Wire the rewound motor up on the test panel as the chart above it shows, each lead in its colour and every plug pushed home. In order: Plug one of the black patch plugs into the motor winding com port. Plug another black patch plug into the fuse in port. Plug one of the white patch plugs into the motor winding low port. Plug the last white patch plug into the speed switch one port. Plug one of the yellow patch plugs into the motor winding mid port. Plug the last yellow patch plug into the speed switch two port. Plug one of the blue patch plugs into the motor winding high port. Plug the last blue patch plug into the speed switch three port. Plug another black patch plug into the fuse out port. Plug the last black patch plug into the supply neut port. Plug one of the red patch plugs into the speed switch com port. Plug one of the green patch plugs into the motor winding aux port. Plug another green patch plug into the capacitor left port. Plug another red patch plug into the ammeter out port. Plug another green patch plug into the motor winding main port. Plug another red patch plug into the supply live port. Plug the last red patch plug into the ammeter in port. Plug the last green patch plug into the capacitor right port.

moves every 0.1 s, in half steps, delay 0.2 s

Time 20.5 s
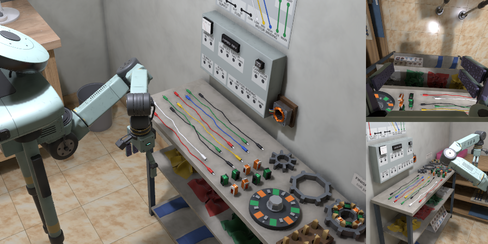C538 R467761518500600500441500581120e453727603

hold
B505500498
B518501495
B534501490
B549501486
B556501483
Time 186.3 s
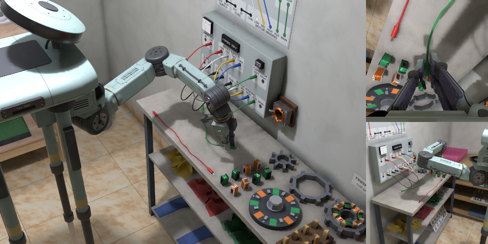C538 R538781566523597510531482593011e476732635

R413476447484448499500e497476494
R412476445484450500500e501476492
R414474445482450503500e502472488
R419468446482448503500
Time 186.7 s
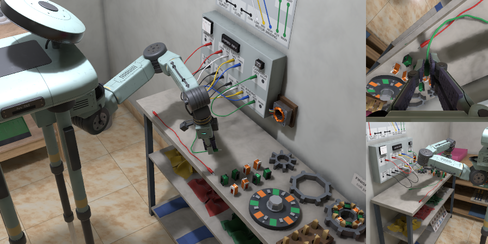C538 R523777557522597508500492600011e475729635

R425460449484448500500
R435452458486452500500
R448450466486460502500
R468452479488470502500
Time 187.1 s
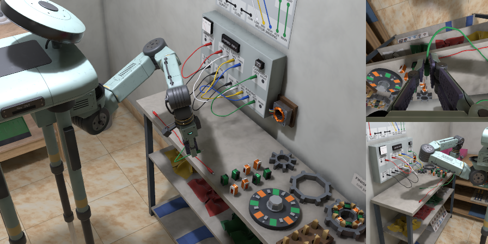C538 R507770546520598505465503594010e475722632

R484456488492478501500
R509464505
R531474519500496502500e489492506
R555482540502498502500
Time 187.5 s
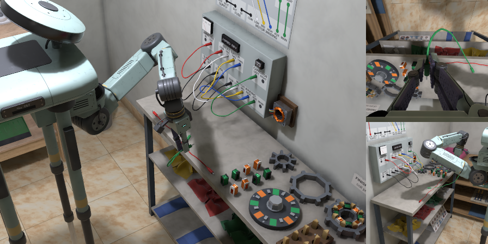C538 R501761542519598502447509585010e474715629

R569486556504500501500
R582492570506500501500
R592496581507500503500
R597500588507500503500e494516515
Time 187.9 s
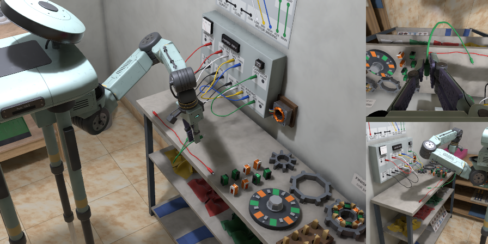C538 R515757553517598504447506584010e472717632

R593506591507500503500e496512511
R589512593509500503500e497512509
R588518594509500505500e505516503
R588522594507500507500e512518498
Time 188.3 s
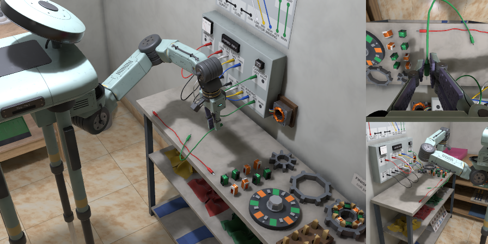C538 R532757569514599508446501584010e471720634

R586526594507500507500e517518493
R581528591507500507500e519516489
R578526587507500505500e525514482
R570522572505500503500e525512480
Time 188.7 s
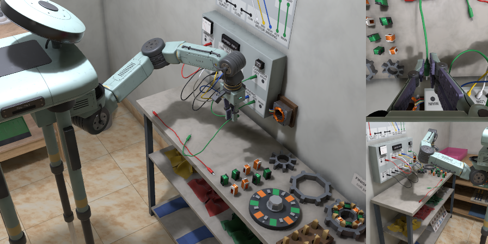C538 R549762588508599512446494584010e474723634

R562516557505500503500e523510478
R544508536e519506481
R529502520e514502486
R515500508
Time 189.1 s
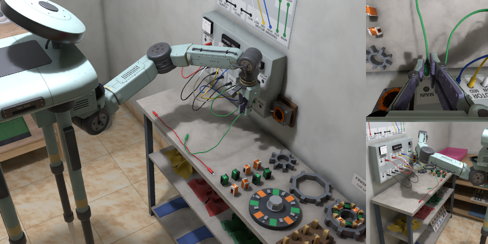C538 R562766602504599514446490584010e479726630

hold
R502500500
hold
hold
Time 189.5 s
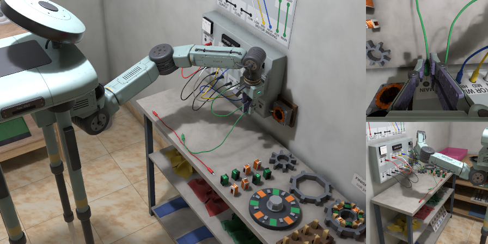C538 R565766603505599515447490584010e481726628

hold
hold
hold
hold
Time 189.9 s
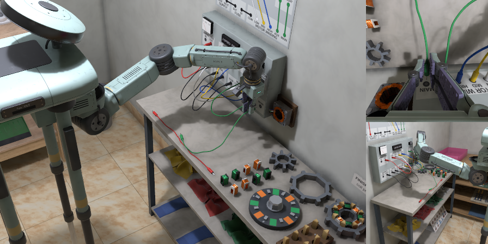C538 R565766604505599515447490584010e481726628

hold
hold
R509500505
R515502508
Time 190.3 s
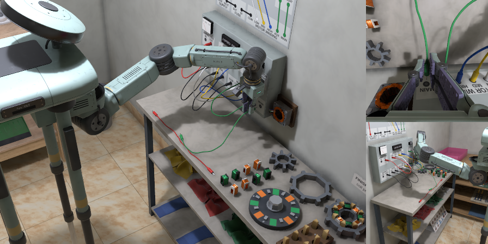C538 R565766604505599515447490584010e481726628

R520502509500498500500
R518500509502498498500
R513496508505500493500
R511494506508502487500
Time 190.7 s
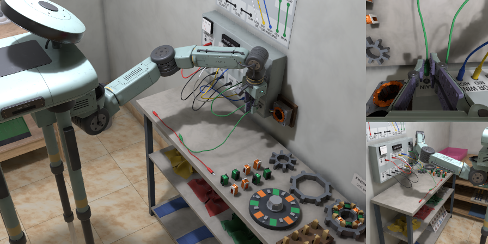C538 R568766605505599515446490583010e483727626

R511492506509502482500
R515494508511504480500
R518498509510502484500
R520498511
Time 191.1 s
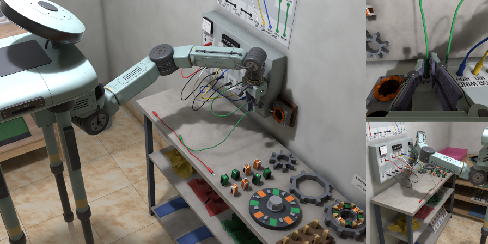C538 R570766606512597520446490583011e481727627

R518500511503500493500
hold
R505500503
R498500500e491492507
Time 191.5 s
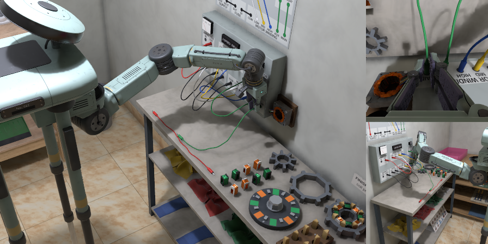C538 R571766607516596523446489583011e480726628

R498500498
hold
hold
R498500500500500500510
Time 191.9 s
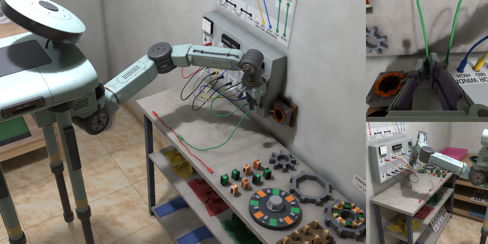C538 R571766607518596523446490584011e479726629

R498500500500500500507
hold
hold
R500492498500500500505
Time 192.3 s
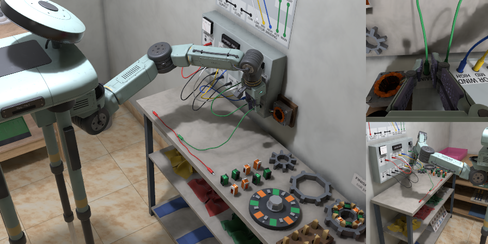C538 R571766607518596523446490584018e479726629

R497478494
R491466479500508502500
R484464460501520504500
R477468441499534506517
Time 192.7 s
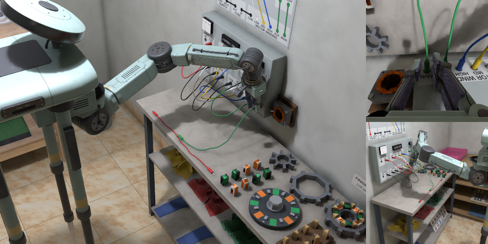C538 R570763606518596523446490584023e479725629

R468478428500544510500e497486494
R459492421500550510500e498492498
R453504422497552509500e495502507
R448518429495552509500e491516518
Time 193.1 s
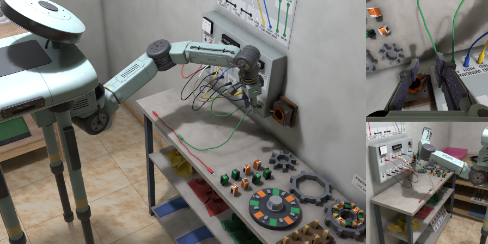C538 R564757591519597518474487596040e479721628

R448534437495552507500e491526522
R446548442495554507500e488536528
R445556448495554505500
R444560454494554503500
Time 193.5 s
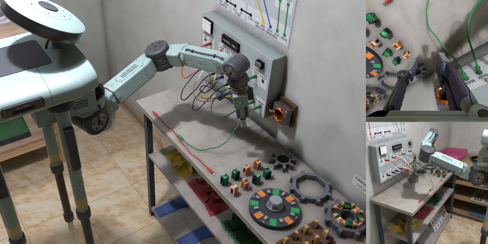C538 R555762579519598510507489599040e477724631

R445564456492554501500
R447564460492554499500e481552531
R447564460494554499500
R445564460495552497500
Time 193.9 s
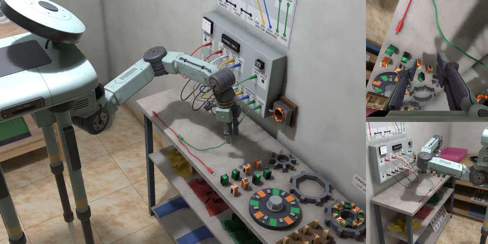C538 R542776569520598497548493588040e474736638

R447562462495550497500
R454556467495546495500
R461548472495538495500
R473538480495528497500
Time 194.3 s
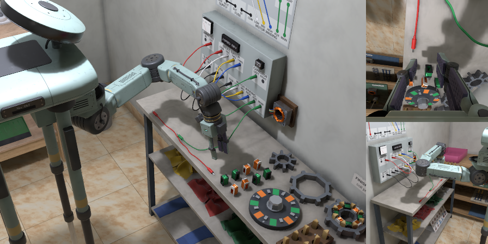C538 R533787562520597488573494568040e471745642

R481528485498518498500
R491516493498510498500
R495508497
R500502500e500492502
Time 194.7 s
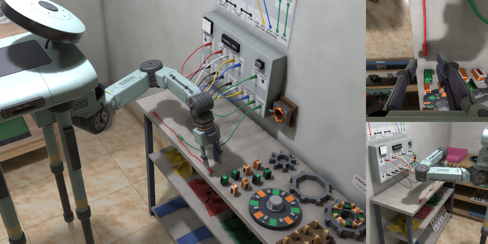C538 R527795557520596482584493553040e468753644

Re502492498
hold
R497502505507498505479
R491508509520498513500
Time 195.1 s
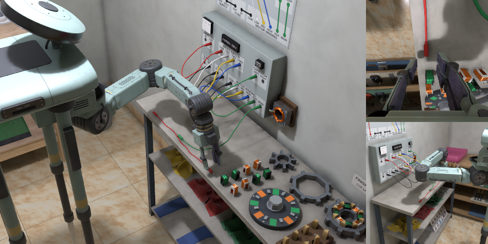C538 R527795557520596481584493553040e468752644

R488510514529498518500
R486512516531496519500
R488512516525496516500
R493516509513498508500
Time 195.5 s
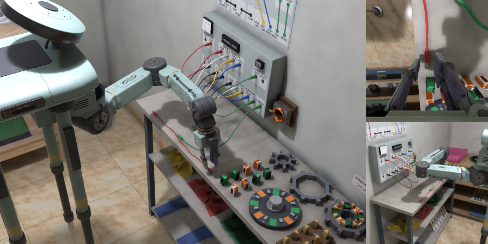C538 R525796560511599496584493553025e473748641

R498522502
R500528500e500504500
R502528500e500504500
R502522502e498506502
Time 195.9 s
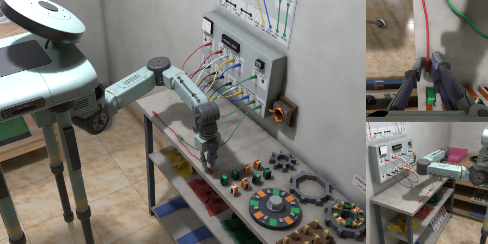C538 R524800561506600504584493554019e477745637

R502514500e500508500
R500506500e500504500
R500502500500500500481e500502500
Re500502500
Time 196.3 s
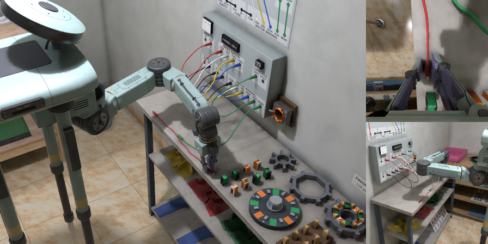C538 R525804561506600504584493554019e477746637

hold
hold
hold
hold
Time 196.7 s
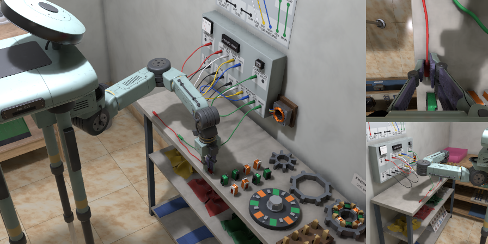C538 R525804561506600504584493554011e477747637

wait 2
R498486500500496500500
R494472503500492498500
R490464512498480498500
R483464519495468497500
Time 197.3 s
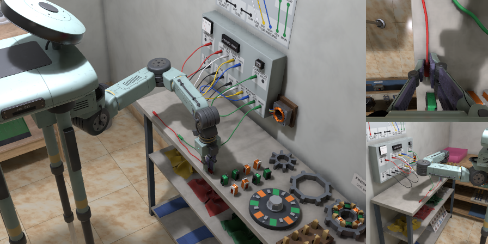C538 R524803561506600504583493555010e476746637

R474460530493456495500
R468458539493450493500
R460456553493446495500e434476545
R453458562493446495500
